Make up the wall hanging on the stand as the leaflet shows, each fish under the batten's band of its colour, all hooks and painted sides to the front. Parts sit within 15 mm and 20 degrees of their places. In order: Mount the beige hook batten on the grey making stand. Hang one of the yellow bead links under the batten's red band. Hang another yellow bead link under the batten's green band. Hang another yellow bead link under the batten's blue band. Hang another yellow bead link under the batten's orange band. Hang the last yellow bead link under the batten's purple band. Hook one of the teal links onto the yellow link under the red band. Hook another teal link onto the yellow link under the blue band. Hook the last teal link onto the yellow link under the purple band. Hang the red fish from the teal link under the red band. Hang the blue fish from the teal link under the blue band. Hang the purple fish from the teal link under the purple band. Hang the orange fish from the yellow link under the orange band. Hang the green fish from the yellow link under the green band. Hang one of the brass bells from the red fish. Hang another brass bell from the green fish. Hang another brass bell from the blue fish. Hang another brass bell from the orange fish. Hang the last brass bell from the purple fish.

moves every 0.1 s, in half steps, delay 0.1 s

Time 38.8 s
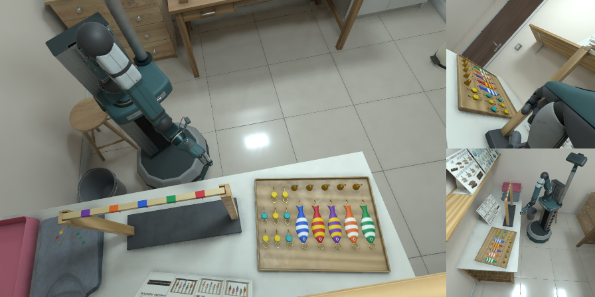C566 R460735335535588468563453438020t517522607i517571608m506543575e400619389

B515499437
B514499442
R500500500 B513499448
B511499457
B508499466
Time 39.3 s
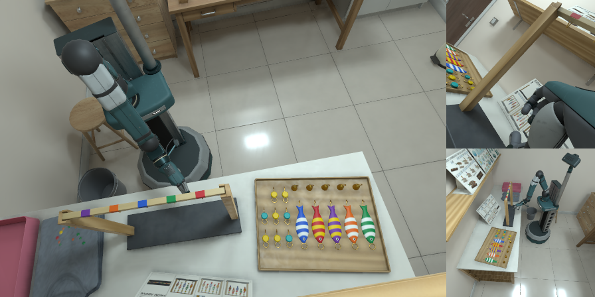C566 R442735308527588461548453426020t517522607i517571608m506543575e394619374

R500498502 B506499475
B504499484
R502500502
hold
hold
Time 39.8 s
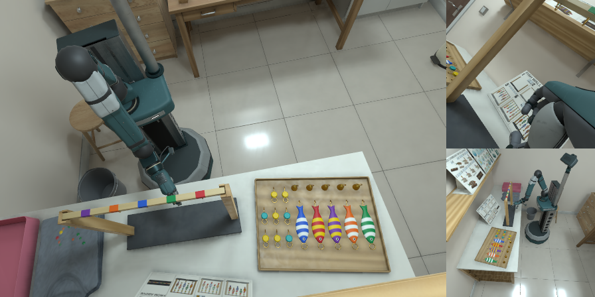C566 R435735302525588460544453423020t517522607i517571608m506543575e391619369

hold
hold
R522504504502496502500 B500500500
R546510507506490504500
R568516511508484508500
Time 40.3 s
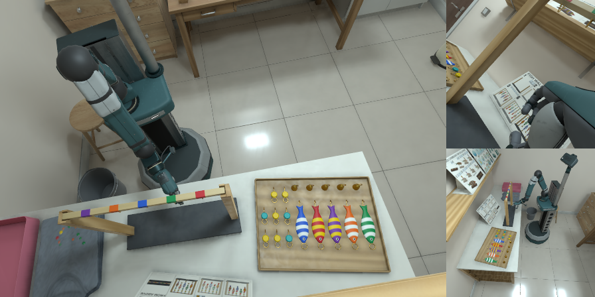C566 R438735302525589461546454424020t517522607i517571608m506543575e392619369

R582520517510482508500
R594520524510480508500
R600520526510478510500
R602520528510478510500
R602520530510480510500
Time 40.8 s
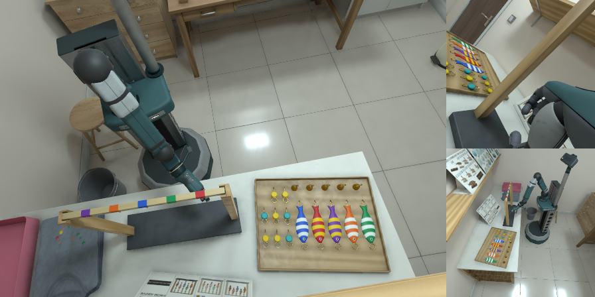C566 R461741307523594474562465430020t517522607i517571608m506543575e401623369

R602520528510482510500
R604520526510482510500
R606520522510484510500
R606518516510486510500
R606518510508486512500
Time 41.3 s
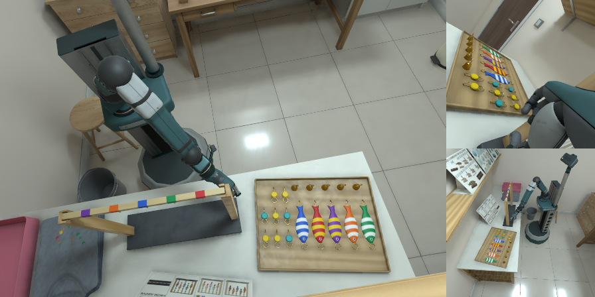C566 R488747312516598486576478438020t517522607i517571608m506543575e413630368

R606518504506486512500
R606520504506486512500
R604522506506488512500
R600524506506488512500
R594530506504488512500
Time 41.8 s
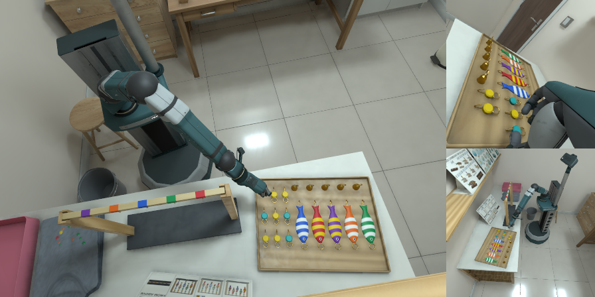C566 R515752313505600494584492447020t517522607i517571608m506543575e428644366

R578536505504490510500
R560540505502494506500
R538538503500496502500
R520534502500498500500
R508520500
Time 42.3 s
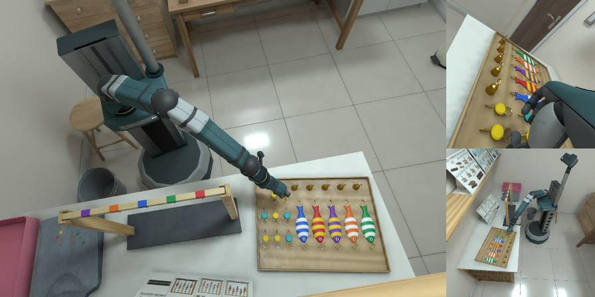C566 R531762314498600497588500453020t517522607i517571608m506543575e439664365

R502506500
R500500500
hold
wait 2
R498520500
R496542500
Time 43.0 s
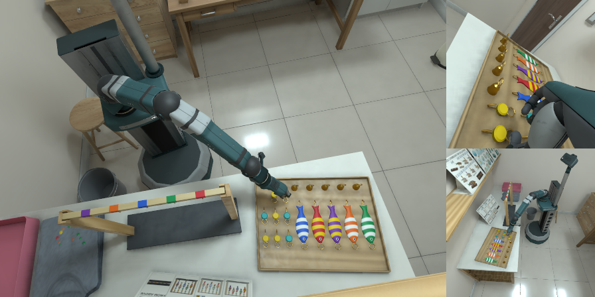C566 R532764314499600497588500453020t517522607i517571608m506543575e439667364

R496556500
R498554500
R498544500
R498534498
R498524500
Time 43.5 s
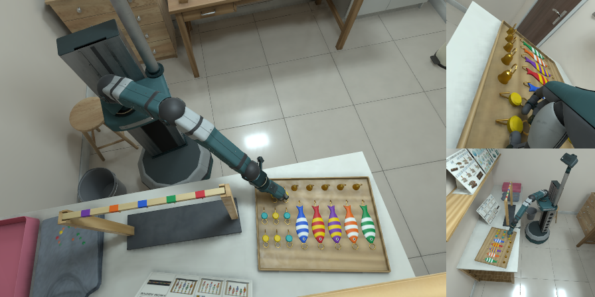C566 R531777314498600497588500453020t517522607i517571608m506543575e441675363

R500518500
hold
hold
R498502500500498502500
hold
